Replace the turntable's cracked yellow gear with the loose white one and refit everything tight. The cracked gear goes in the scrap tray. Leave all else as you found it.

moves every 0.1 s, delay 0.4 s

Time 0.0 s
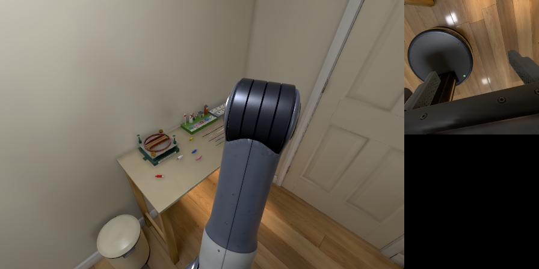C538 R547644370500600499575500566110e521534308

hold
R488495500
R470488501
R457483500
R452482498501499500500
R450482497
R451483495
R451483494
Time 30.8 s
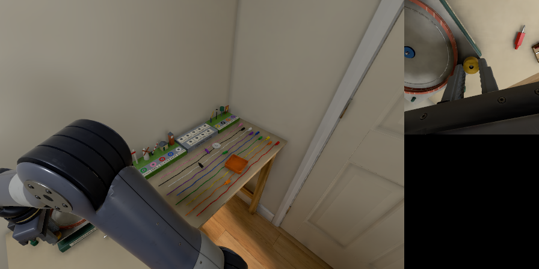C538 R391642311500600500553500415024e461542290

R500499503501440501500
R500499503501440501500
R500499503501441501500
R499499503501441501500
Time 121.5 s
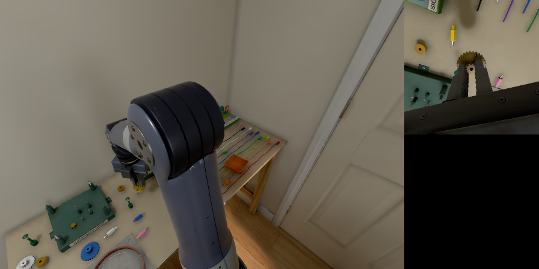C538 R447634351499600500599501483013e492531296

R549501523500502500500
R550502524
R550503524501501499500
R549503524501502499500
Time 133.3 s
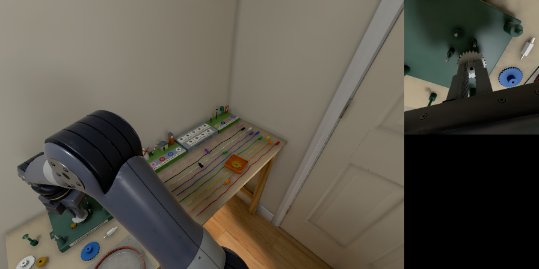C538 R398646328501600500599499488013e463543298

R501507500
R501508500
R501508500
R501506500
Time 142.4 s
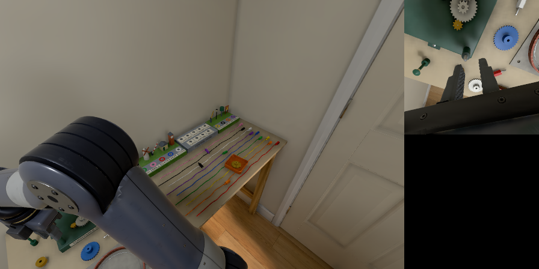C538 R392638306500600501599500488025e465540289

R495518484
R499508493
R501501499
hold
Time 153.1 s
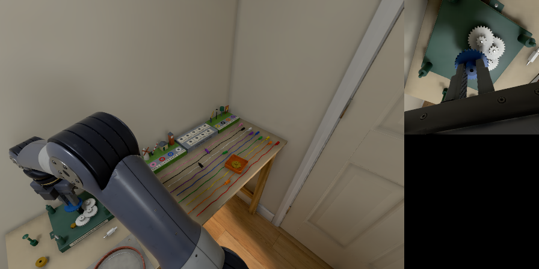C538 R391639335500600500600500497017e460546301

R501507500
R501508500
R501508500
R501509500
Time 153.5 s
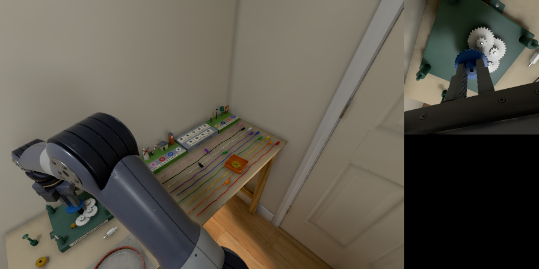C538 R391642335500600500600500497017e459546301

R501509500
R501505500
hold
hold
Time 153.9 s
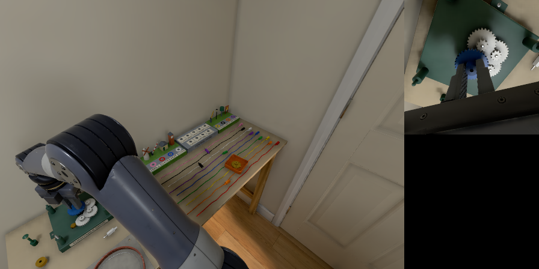C538 R391645335500600500600500497017e458547302

R501500500500500500511
hold
hold
hold
R501492500
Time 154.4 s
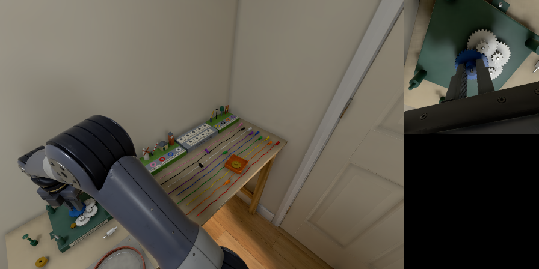C538 R391647335500600500600500497017e457548302

R501480500
R504477495500498500490
R510483486500494500500
R517492474500490500500
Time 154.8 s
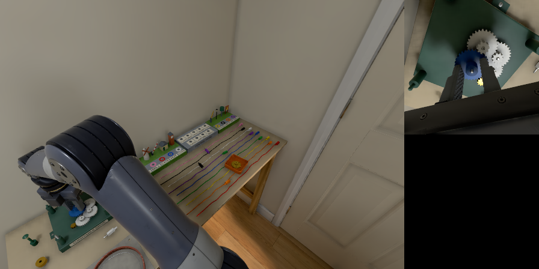C538 R391647335500600500600500497028e457548302

R524498463500486500500
R527504458500484500500
R528506455500483500500
R528507456500483500500
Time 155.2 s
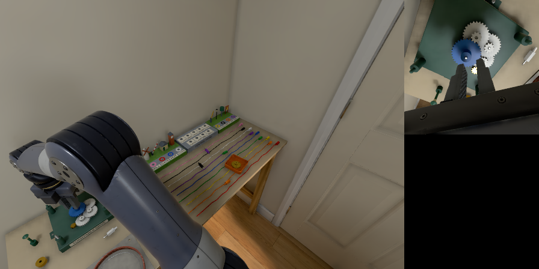C538 R394639331500600500600500503018e461544299

R528508456500483500500
R528509457500483500500
R528510456499483500500
R528510457499483500500
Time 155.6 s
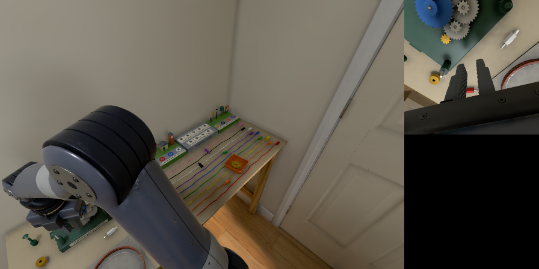C538 R405641313500600500596500527018e471537290

R527510457499483500500
R525509461500485500500
R520507469500488500500
R513505480499492500500
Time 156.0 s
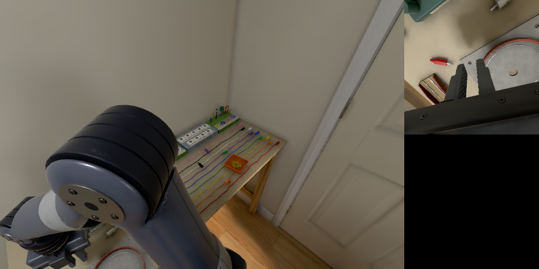C538 R417646293500600500586500551018e479533283

R506502492
hold
R500499501500500499500
R500499501
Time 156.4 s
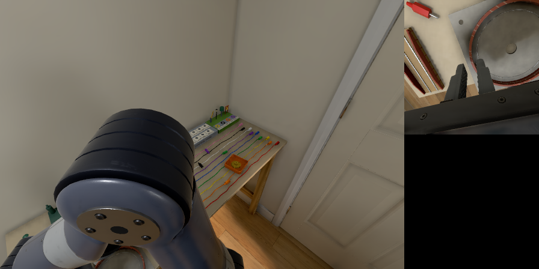C538 R426650278500600501573500568018e485531277

hold
R500505501
R500513502
R500518502
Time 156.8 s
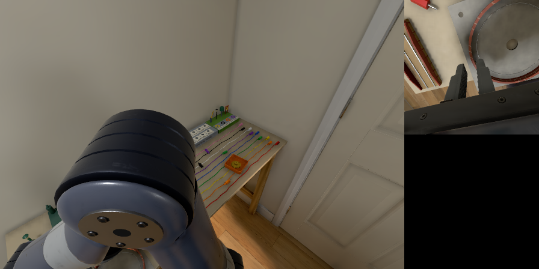C538 R427650277500600500572499569018e486531277

R501519501
R501514500
R501506500
hold
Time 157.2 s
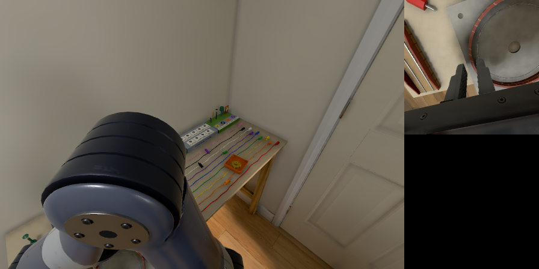C538 R427654277500600500572499569018e483531277

hold
R500499501500500500482
hold
hold
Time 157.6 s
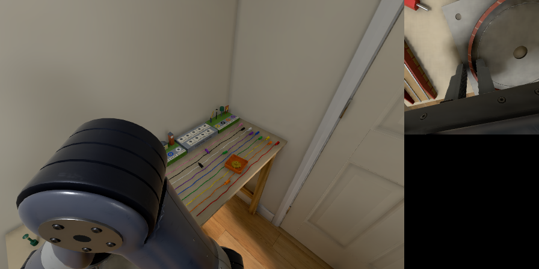C538 R427659277500600500572499569018e478533277

hold
hold
hold
hold
hold
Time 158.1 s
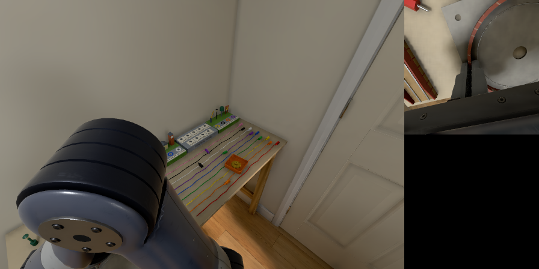C538 R427659277501600500572499569004e478533277

R501485500
R500470501
R498459504
R494454507500500500500
R487455512
R481460518
R474469525
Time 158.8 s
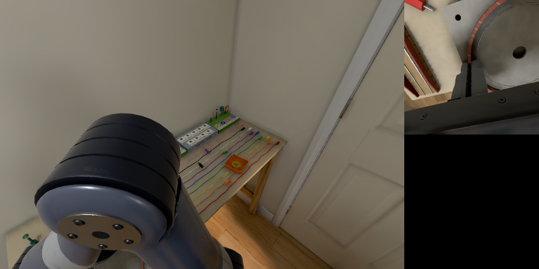C538 R427652277500600500572500569004e484531277

R469478530
R465488533
R464495534
R465501533
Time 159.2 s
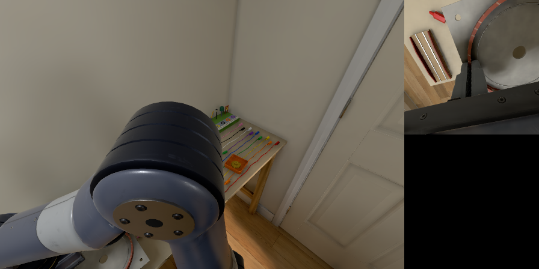C538 R421633282500600500572500569004e492529278

R465505533
R465509532
R466512532
R467514532
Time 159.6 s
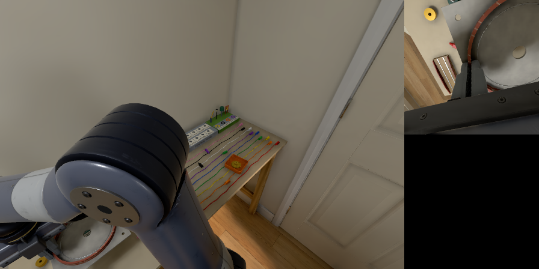C538 R406627296501600500572500569004e481532282

R468515531
R474514525
R481511518
R490505509
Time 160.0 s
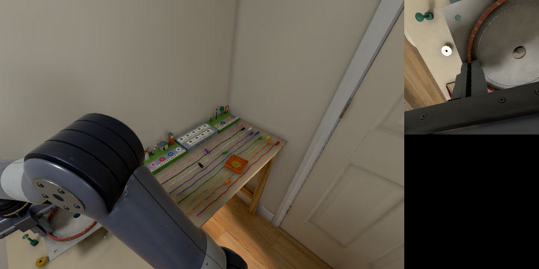C538 R391631310501600500572500569004e465540289

hold
R502498500
hold
hold
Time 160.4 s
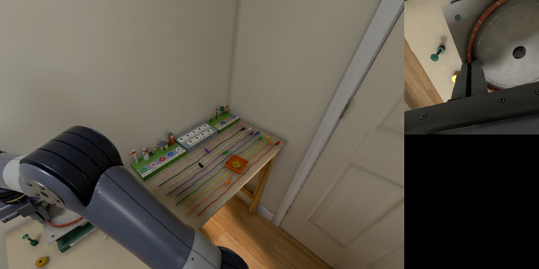C538 R379637322501600500572500569004e453549296

R502501501500501500500
R502502502
R502503501
R502503500
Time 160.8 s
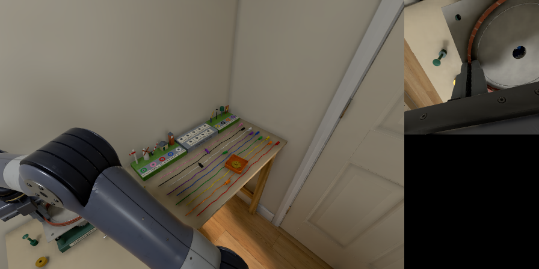C538 R378638322500600500572500569004e453550296

R501503500
R501504500
R501505500
R501505500
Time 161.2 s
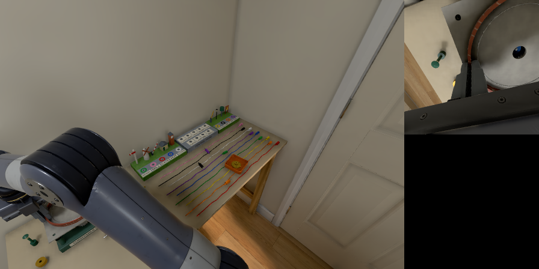C538 R378639323500600500573500569004e452550296

R501505500
R502505500
R502503500
hold
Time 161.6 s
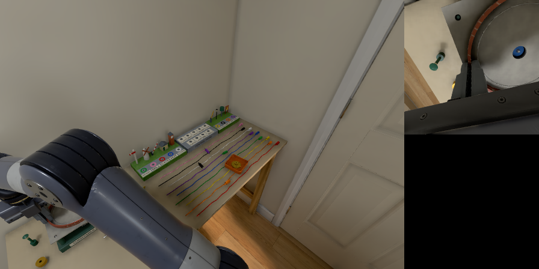C538 R378642323500600500573500569004e452551297

R501499500
hold
R501499500500500500514
hold
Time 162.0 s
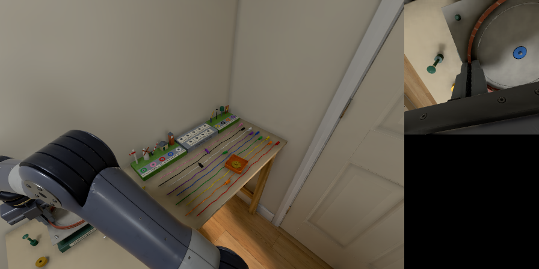C538 R378644323500600500573500569004e451551297

hold
hold
R501497500
R501487500
R504477503501498501513
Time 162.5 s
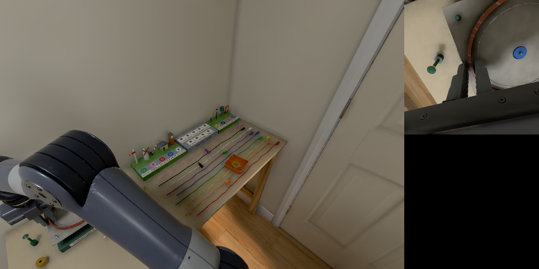C538 R378644323501600500573499569018e451551297

R513477513503491504500
R524484525505483506500
R532491534506478508500
R535496538506476510500
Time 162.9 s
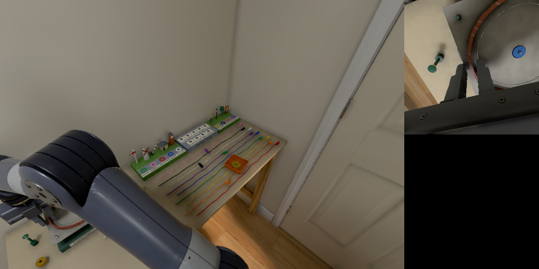C538 R378642323501600500573499569018e452551297

R536500538506476511500
R537503538505475511500
R537506537504475511500
R535510536503475511500
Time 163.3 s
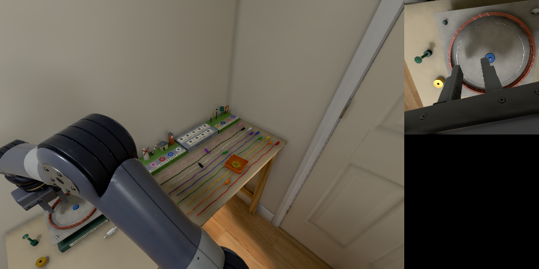C538 R387635332492599505555500583031e463543297

R533516533502475511500
R531522530501475511500
R523527521500478510500
R513527512500483508500
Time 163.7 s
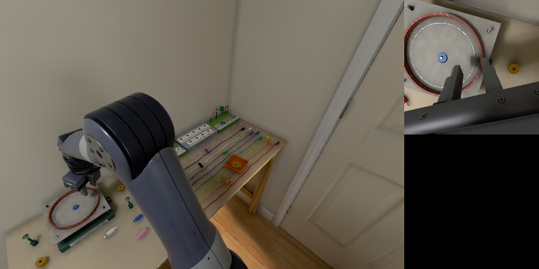C538 R403636349472596505521501598031e477537301

R505516505500490504500
R502505501
hold
hold
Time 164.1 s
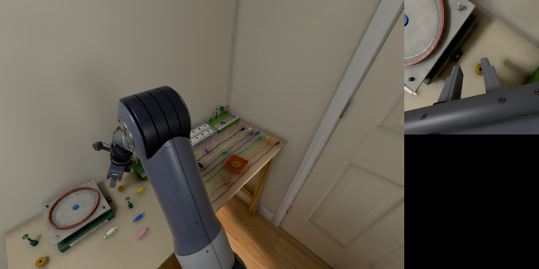C538 R415646361457590493485501599031e480540313

hold
hold
R500499499
hold
R500500499
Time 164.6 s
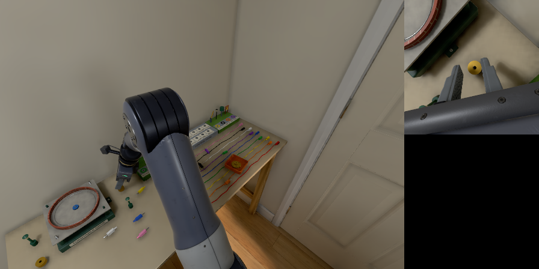C538 R417650362454588489476500597031e480542317

hold
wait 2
R501505500
R501512500
R500515500
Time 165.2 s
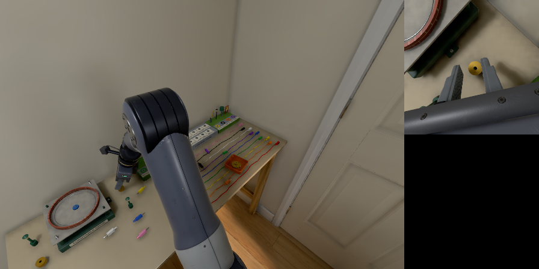C538 R416650362454588489476500597031e480542317

R500515500
R501509500
R501502500
hold
R500499499501500500483
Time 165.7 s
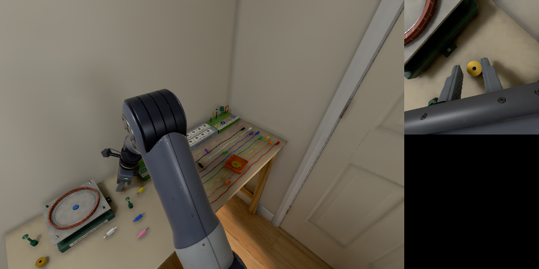C538 R416655362454588489477500597031e478544319

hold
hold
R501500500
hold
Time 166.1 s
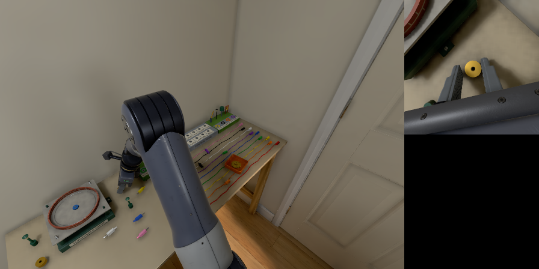C538 R416657362454588489476500597031e477545320

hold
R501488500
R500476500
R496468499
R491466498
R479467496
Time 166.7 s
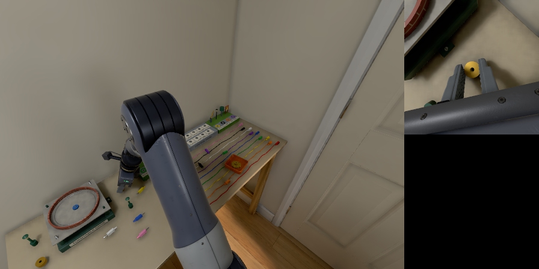C538 R416657362454588489476500597024e477545320

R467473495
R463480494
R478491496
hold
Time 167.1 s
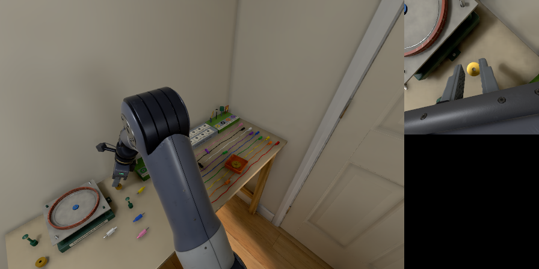C538 R414645362455589490477499597023e480541314

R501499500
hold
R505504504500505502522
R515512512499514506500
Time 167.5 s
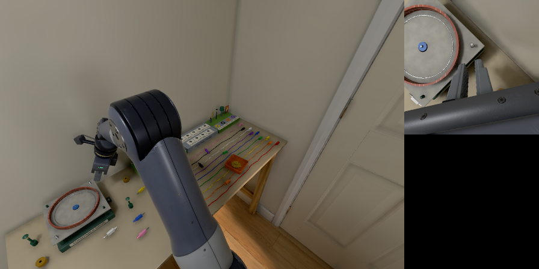C538 R401637360455589490477499597014e477541312

R525520521498522511500
R531525526499528514500
R531525527501528513500
R527520522502523509500
